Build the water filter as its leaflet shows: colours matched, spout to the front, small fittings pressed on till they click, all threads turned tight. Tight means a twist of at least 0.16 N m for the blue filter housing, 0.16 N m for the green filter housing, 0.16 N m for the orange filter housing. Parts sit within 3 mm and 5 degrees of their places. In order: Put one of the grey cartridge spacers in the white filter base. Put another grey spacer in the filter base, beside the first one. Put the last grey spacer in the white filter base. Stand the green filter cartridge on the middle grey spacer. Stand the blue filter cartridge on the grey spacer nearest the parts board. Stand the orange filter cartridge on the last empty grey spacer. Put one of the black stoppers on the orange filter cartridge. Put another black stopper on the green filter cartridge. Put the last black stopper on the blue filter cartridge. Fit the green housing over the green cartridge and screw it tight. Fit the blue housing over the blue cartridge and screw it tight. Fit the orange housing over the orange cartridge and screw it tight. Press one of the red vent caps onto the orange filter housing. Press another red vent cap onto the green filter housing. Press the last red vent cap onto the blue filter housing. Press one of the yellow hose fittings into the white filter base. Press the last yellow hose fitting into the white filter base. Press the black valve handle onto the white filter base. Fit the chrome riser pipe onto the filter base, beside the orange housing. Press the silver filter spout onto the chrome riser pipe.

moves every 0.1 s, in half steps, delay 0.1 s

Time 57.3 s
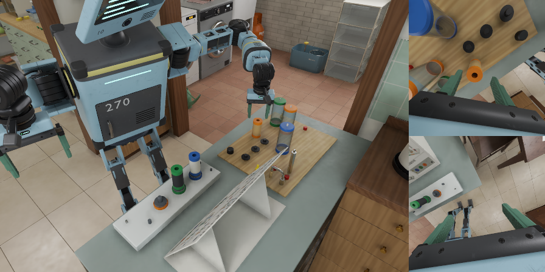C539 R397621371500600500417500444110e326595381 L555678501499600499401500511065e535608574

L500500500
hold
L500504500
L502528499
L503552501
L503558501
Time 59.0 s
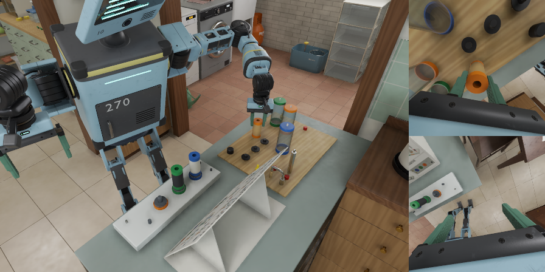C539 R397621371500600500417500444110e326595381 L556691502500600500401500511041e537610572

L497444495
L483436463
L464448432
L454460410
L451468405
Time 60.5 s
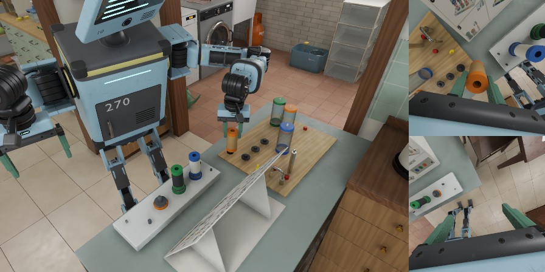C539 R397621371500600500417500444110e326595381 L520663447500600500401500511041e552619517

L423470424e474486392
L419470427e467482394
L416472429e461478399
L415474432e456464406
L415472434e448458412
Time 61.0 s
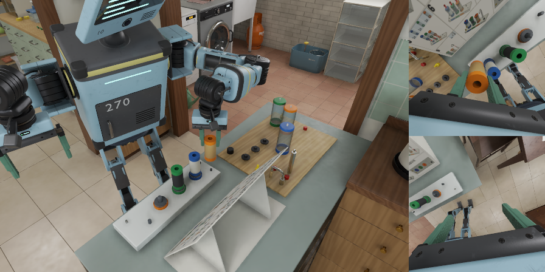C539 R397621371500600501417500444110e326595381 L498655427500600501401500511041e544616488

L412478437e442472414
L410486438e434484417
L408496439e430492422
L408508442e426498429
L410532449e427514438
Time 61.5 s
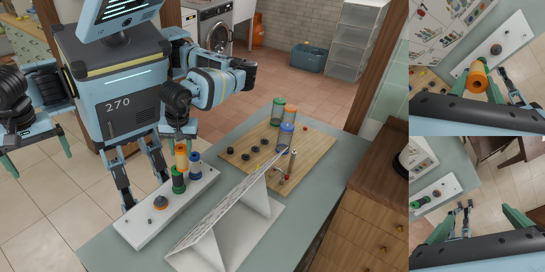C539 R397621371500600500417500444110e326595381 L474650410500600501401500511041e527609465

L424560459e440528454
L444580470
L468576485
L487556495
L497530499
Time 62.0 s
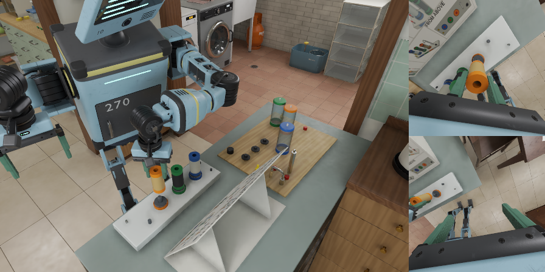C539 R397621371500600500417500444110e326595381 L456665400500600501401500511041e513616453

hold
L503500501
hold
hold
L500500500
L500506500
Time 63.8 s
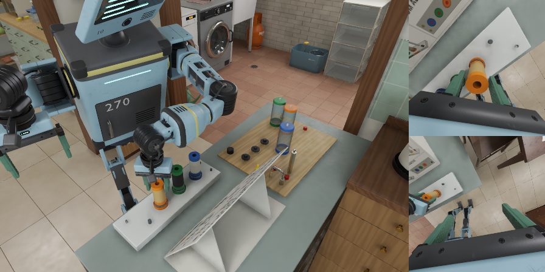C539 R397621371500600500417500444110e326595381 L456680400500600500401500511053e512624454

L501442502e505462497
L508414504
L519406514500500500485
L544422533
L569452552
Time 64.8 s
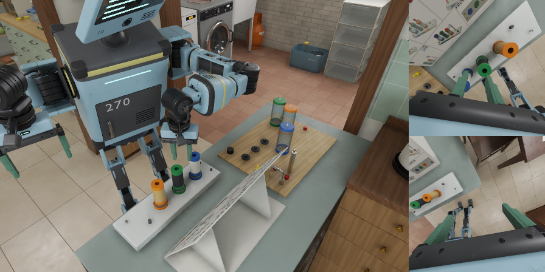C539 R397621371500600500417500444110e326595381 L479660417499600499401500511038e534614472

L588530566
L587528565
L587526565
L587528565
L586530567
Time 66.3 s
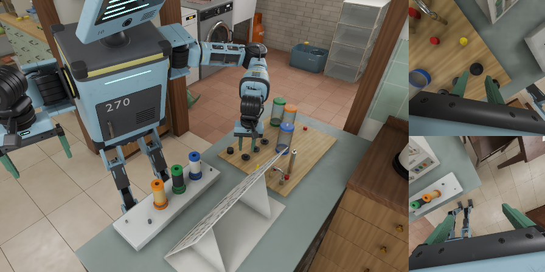C539 R397621371500600500417500444110e326595381 L539693461499600500401499511038e551623537

hold
hold
hold
L501516497
L501532497
L500536500
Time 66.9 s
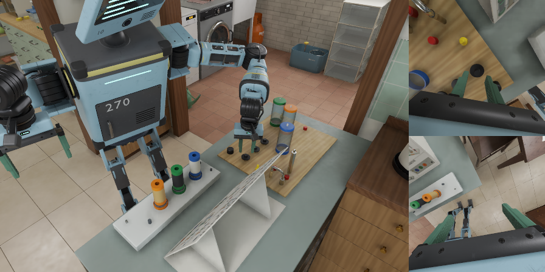C539 R397621371500600500417500444110e326595381 L539695461500600500401500511038e550624536

L500528500
L500516500
hold
hold
L500500500500500500469
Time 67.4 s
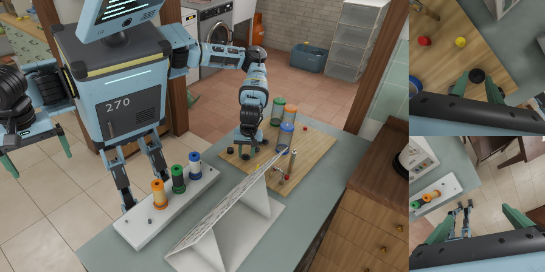C539 R397621371500600500417500444110e326595381 L539701461500600500401500511038e550626535

hold
hold
hold
hold
hold
L500472500
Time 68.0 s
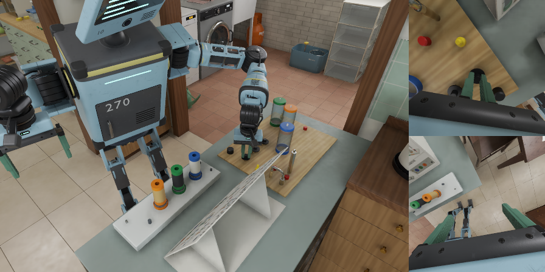C539 R397621371500600500417500444110e326595381 L539701461500600500401500511015e550626535

L499442498
L490418492
L476408482
L455416465e506476459
L436432451
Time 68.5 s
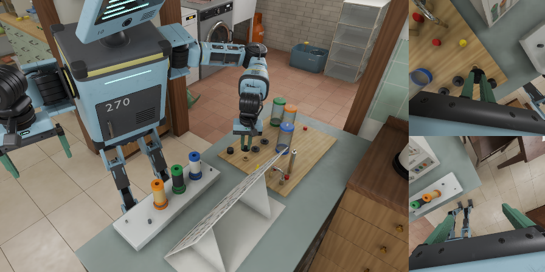C539 R397621371500600500417500444110e326595381 L536686459500600500401500511015e551622535

L423448443
L418460439
L417466438
L416468436e488492400
L416468436e481488400
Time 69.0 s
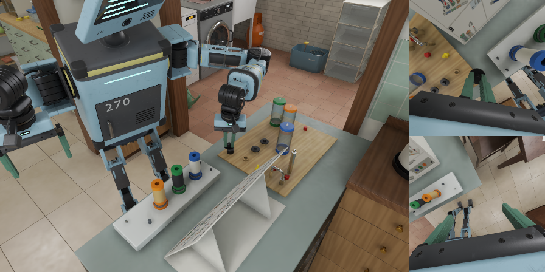C539 R397621371500600500417500444110e326595381 L516672445500600500401500511015e551620514

L416468436e474488400
L416468436e467486401
L414470437
L414468437
L416466436
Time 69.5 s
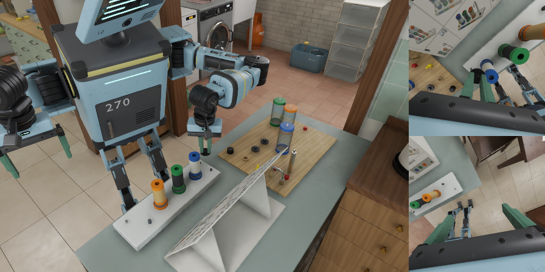C539 R397621371500600501417500444110e326595381 L494663428500600501401500511015e543616487

L417468438
L416468436
L416474436e430478424
L416482436e424480430
L419508441e425496439
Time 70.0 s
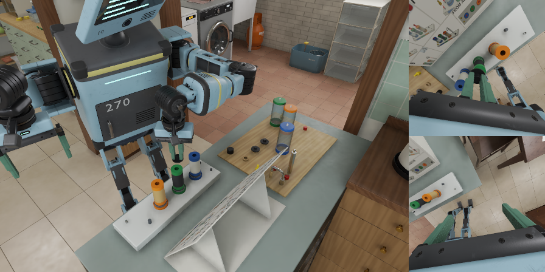C539 R397621371500600500417500444110e326595381 L471655411500600501401500511015e526611464

L428534447e432512449
L455550465
L480546485
L498528497
hold
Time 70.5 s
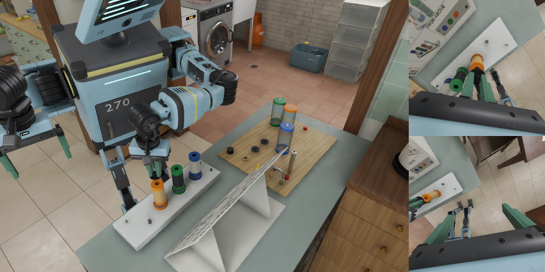C539 R397621370500600500417500444110e326595381 L456662400500600501401500511015e512614453

hold
hold
L499514503
L499526503
L499534503
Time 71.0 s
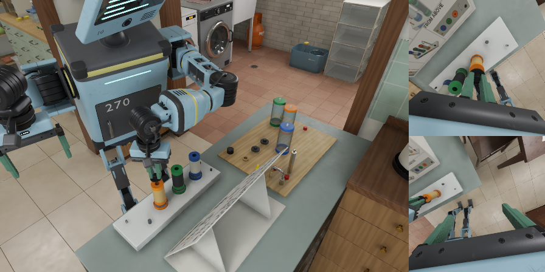C539 R397621371500600500417500444110e326595381 L456664400500600501401500511015e512615453

L500534500
L500536500
L501536502
L501532502
hold
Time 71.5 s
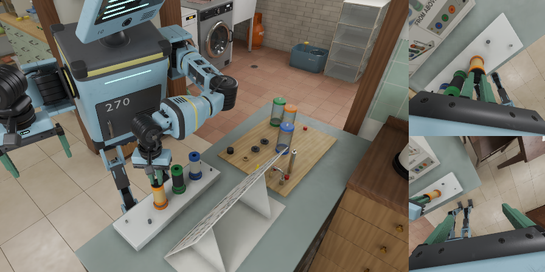C539 R397621371500600500417500444110e326595381 L455671400500600500401500511015e512619453

hold
hold
L500514500
L498504501
L498502501
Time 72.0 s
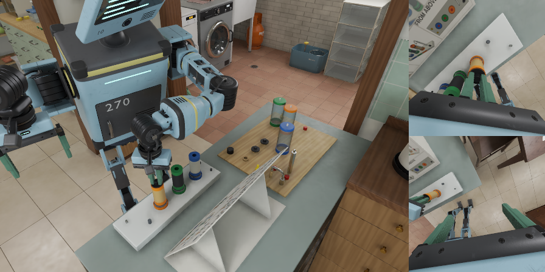C539 R397621371500600501417500444110e326595381 L455671400500600500401500511015e512620453

L499500503500500500513
hold
hold
hold
L502496499
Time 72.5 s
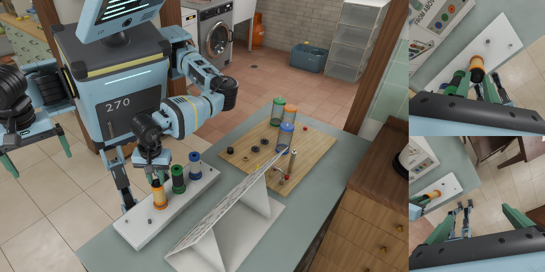C539 R397621371500600500417500444110e326595381 L455671401500600500401500511028e512620453

L505476504
L514454510500498500511e514470507
L536448529e538468525
L560458546e561478544
L576482560e573494559
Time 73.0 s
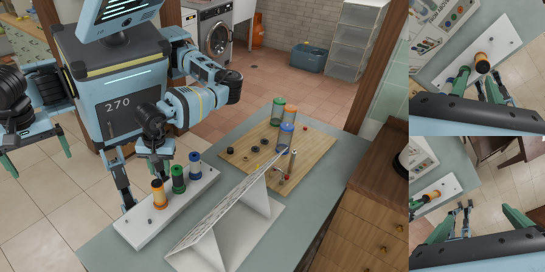C539 R397621371500600500417500444110e326595381 L461662405500600500401500510039e516615456

L581502563e575506568
L581516563e569512574
L581522563e565514579
L580524565e559514584
L580526565e554514587
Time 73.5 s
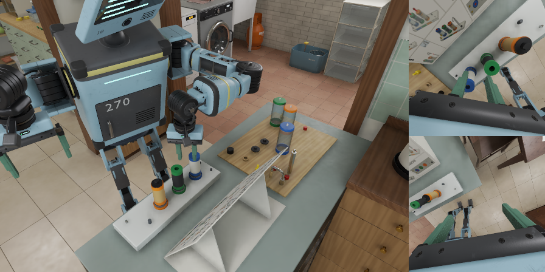C539 R397621371500600501417500444110e326595381 L483664421500600499401500510039e536616474

L580524562e549510590
L581526563e541510593
L581524563e536508596
L578522563e530504598
L578526563
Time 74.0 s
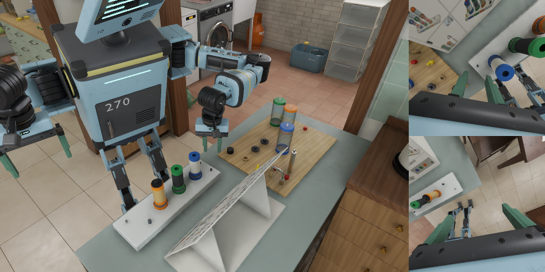C539 R397621371500600500417500444110e326595381 L504671438500600500401500510039e548619500

L582522561
L581524563
L581522563
L578524563
L580524562
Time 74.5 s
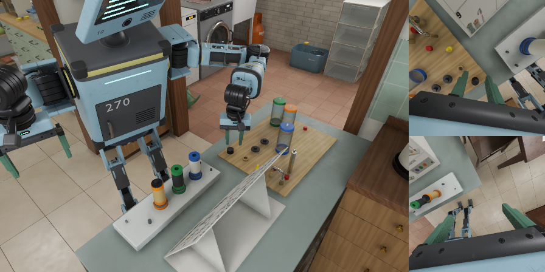C539 R397621371500600500417500444110e326595381 L526677455500600499401500510039e552620526

L580526562
L580528562
L572542557
L562556550
L540556531
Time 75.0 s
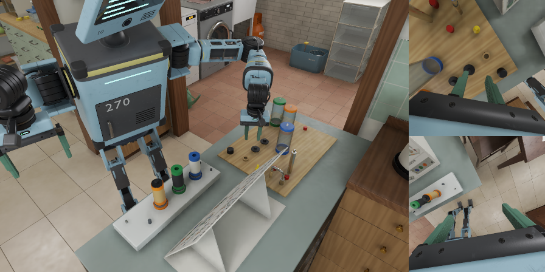C539 R397621371500600500417500444110e326595381 L547686471500600499401500510039e549619547

L519546514
L505526504
Le501496494
hold
L500500500500500500500
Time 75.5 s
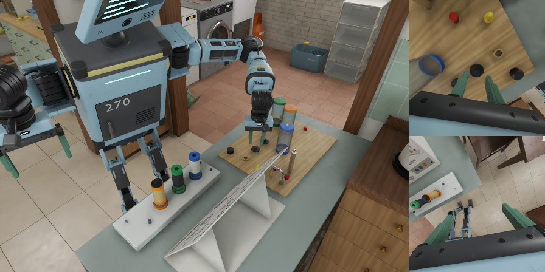C539 R397621371500600500417500444110e326595381 L551694474500600500401500510039e548620549

hold
L500502500
L502516499500502500500
L502532499
L500536500
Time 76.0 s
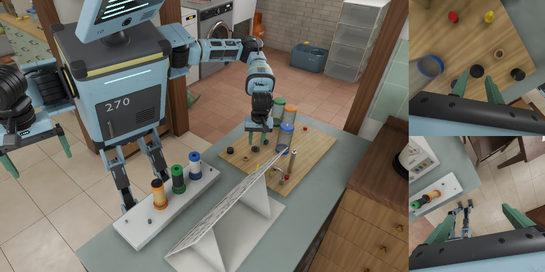C539 R397621371500600500417500444110e326595381 L551697474500600500401500511039e548620549

L500530500
L500518500
hold
hold
L500498500500500500468
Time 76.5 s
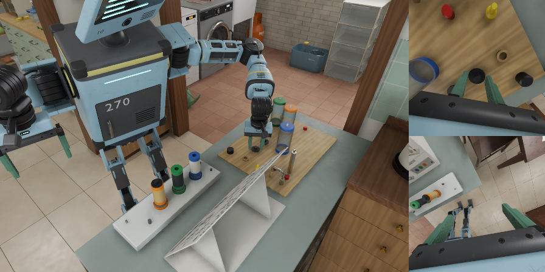C539 R397621371500600500417500444110e326595381 L551702474500600500401500511039e548622547

hold
hold
hold
hold
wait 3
L499474498
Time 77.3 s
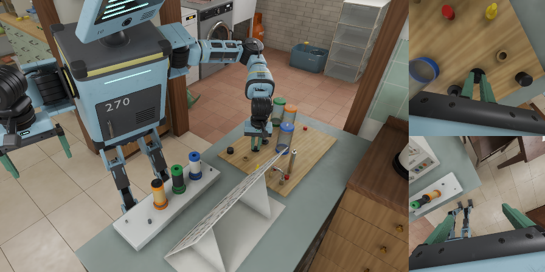C539 R397621371500600500417500444110e326595381 L551702474500600500401500511015e548622547

L495444496
L480424485
L458422470
L435434454
L424450445e515496439
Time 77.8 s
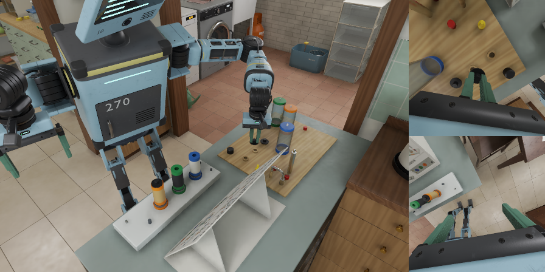C539 R397621371500600500417500444110e326595381 L546687471500600499401500511015e549619547

L417460440e515498425
L415464439e512500417
L414466437e507502411
L415466439e502500407
L415466439e497496403
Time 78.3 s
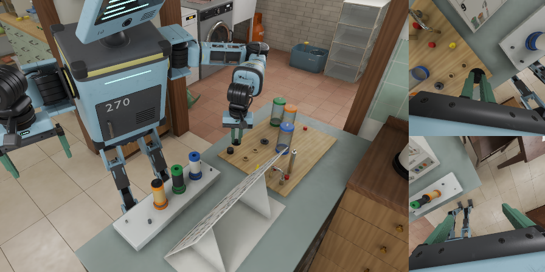C539 R397621371500600500417500444110e326595381 L525676455500600500401500511015e552619528

L414466440
L415466439
L415466439
L415464439
L415464439e461480399
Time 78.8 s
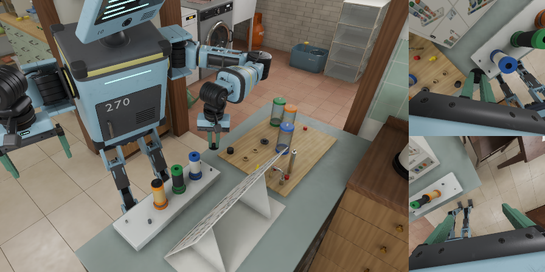C539 R397621371500600500417500444110e326595381 L502667439500600500401500511015e549618500

L414466440e454476403
L414470440e445480404
L414484437e443490411
L419502441e442498421
L445522462
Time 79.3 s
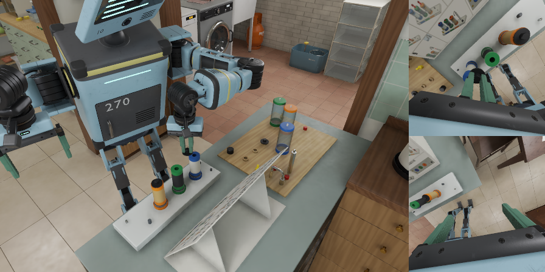C539 R397621371500600500417500444110e326595381 L478659423500600501401500511015e535613474

L475534481
L494526494
hold
hold
L500500500
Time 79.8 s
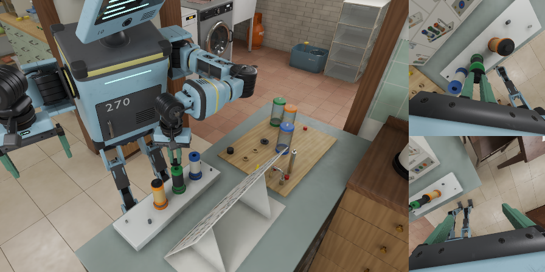C539 R397621371500600500417500444110e326595381 L471664417500600500401500511015e530616467

L500502500
L500512500
L501522502
L501530502
L500534500
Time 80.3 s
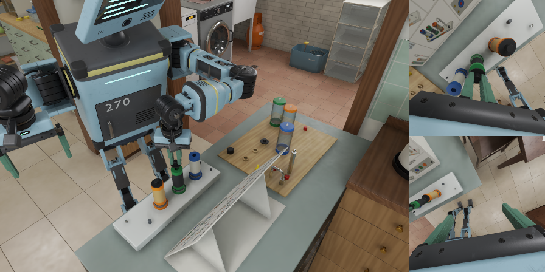C539 R397621371500600500417500444110e326595381 L471666417500600500401500511015e530617467

L500538500
L500536500
L501530502
L501526502
L501526502503500501500
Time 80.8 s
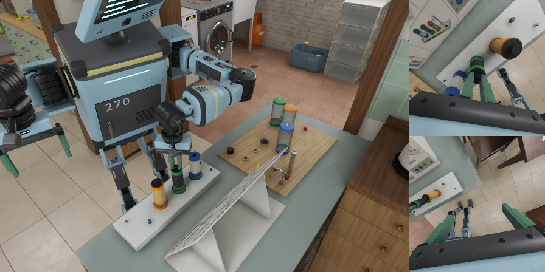C539 R397621371500600500417500444110e326595381 L470671417500600499401500511015e530620468

hold
L501524502
L501514502
L500502500
L500500500
L498500501503500501513
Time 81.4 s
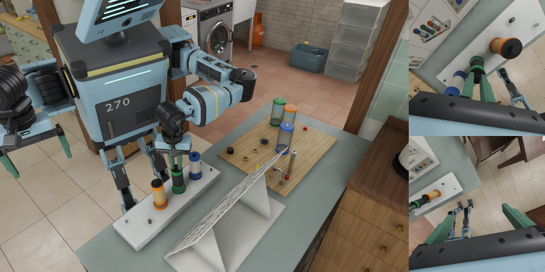C539 R397621371500600501417500444110e326595381 L471671417500600500401500511015e530620468

L499500503
L501500502500500500500
hold
L500496500
L505476504500506500500
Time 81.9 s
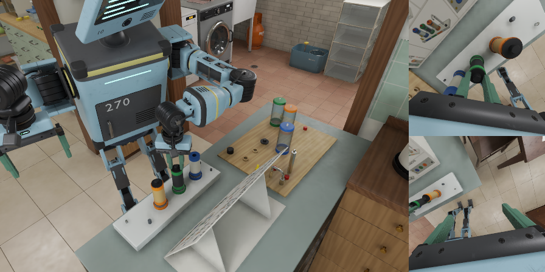C539 R397621371500600500417500444110e326595381 L471671417499600501401499511028e530620468

L514454510500512500511
L539452529500522500500
L567466549500530500500e550476563
L580492562500534500500
L583512562500534500500
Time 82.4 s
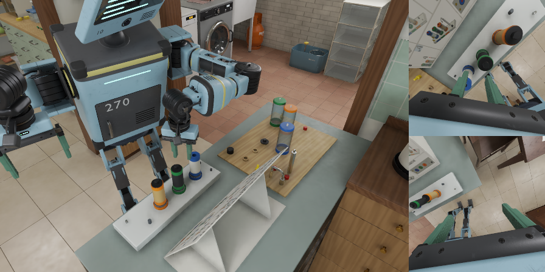C539 R397621371500600501417500444110e326595381 L478662423500600501404500526039e536615475

L581528563501534502500
L582532561500534500500
L580534562502534499500
L580534562502534499500
L580534562500536500500
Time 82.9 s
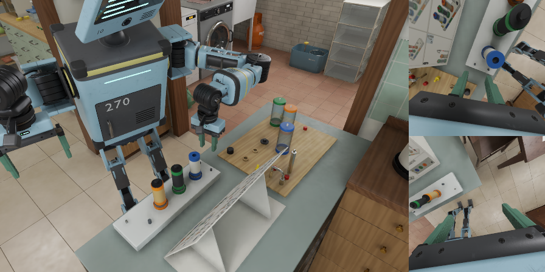C539 R397621371500600500417500444110e326595381 L501668440499600500417499555039e548618501

L580534562500536500500e515500601
L582534561500534500500e508496598
L582532561500534500500e501498595
L580532562500534500500e495498593
L580534562502536499500e491496583
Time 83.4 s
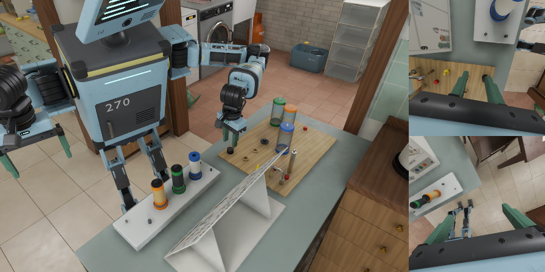C539 R397621371500600500417500444110e326595381 L523677456499600500438499579039e552619528

L580534562502536499500
L580534562500534500500
L582532561500534500500
L582532561500536500500
L581532559500536500500
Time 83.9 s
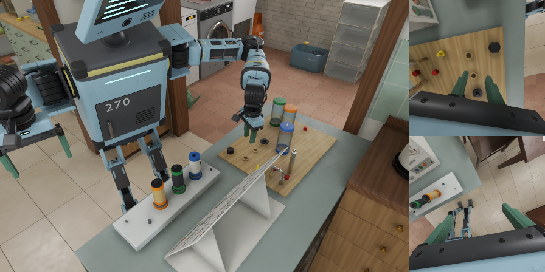C539 R397621371500600500417500444110e326595381 L544686472499600500466499594039e548618549

L578532558499534498500
L563526547499528498500
L542518534500518500500
L521508517500510500500
hold
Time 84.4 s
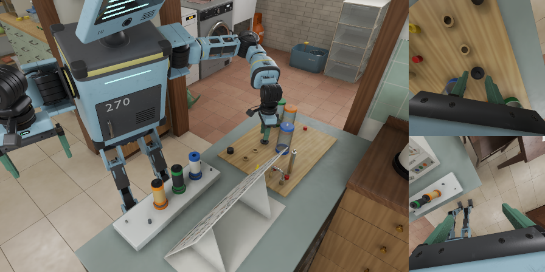C539 R397621371500600500417500444110e326595381 L562694486499600500492500600039e545617558

hold
hold
hold
L501518497
L502534496501498497500
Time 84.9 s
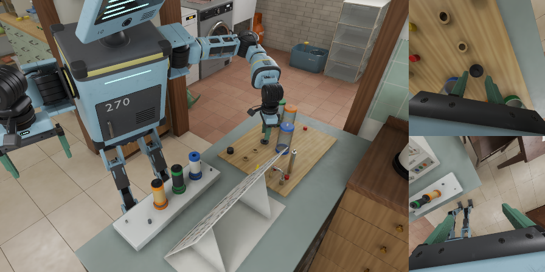C539 R397621371500600500417500444110e326595381 L563694486499600500494500600039e545617558

L501538497
L500528500
L500516500
hold
hold
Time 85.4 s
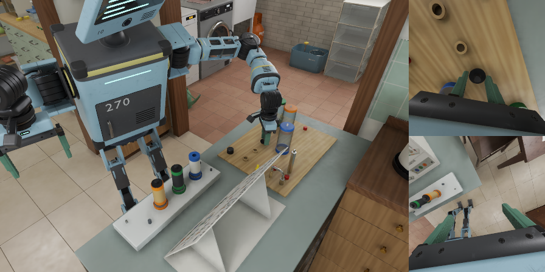C539 R397621371500600500417500444110e326595381 L563702486500600500493500600039e545619556

L498500501500500500468
hold
hold
hold
hold
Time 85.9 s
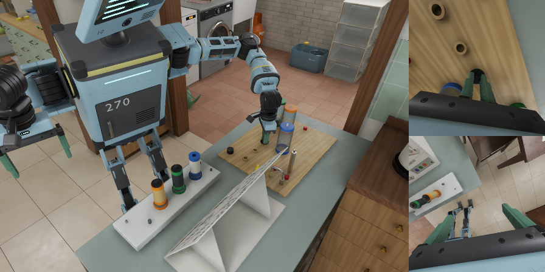C539 R397621371500600500417500444110e326595381 L563702486501600500493500600015e545619556

hold
L502472499
L497444495
L468434478
L439442459
L420452445
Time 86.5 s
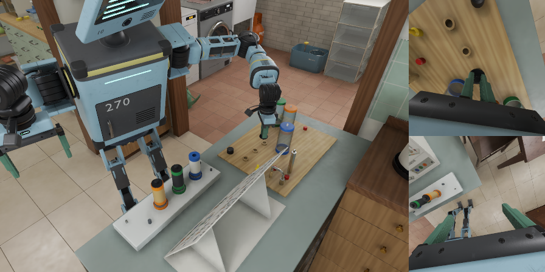C539 R397621371500600500417500444110e326595381 L559691483501600500493500600014e545617558

L414460440e518498454
L413464438
L413462438
L411464439
L412464441
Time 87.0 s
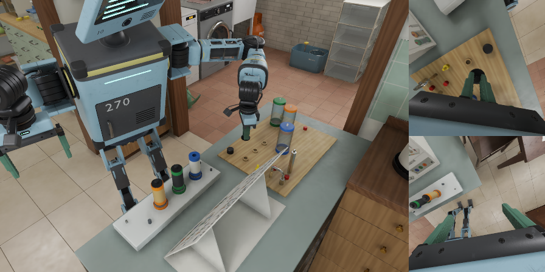C539 R397621371500600500417500444110e326595381 L536680467501600500493500600014e549617545

L414464440
L413462438e507494403
L411462439e501490398
L411464439e494490391
L413466438e487490391
